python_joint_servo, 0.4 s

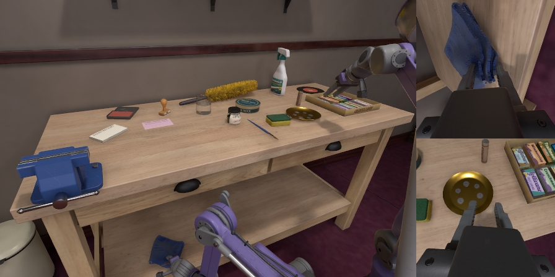R joints 41 -15 51 26 37 -24, 412 -426 1019, 62 -33 -71, -47 -88 0, 32. L joints 16 66 162 27 35 -122, 552 316 275, 71 -2 -70, -70 2 -71, 35. Torso joints 8. Camera -99 538 1307, 74 -48 -47, -54 -84 1
right.servo_j([0.715, -0.254, 0.896, 0.455, 0.638, -0.411])
right.gripper.move(0.032)
left.servo_j([0.284, 1.160, 2.823, 0.472, 0.607, -2.136])
left.gripper.move(0.035)
torso.move(0.008)

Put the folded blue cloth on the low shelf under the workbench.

left.servo_j([0.290, 1.135, 2.841, 0.451, 0.639, -2.122])
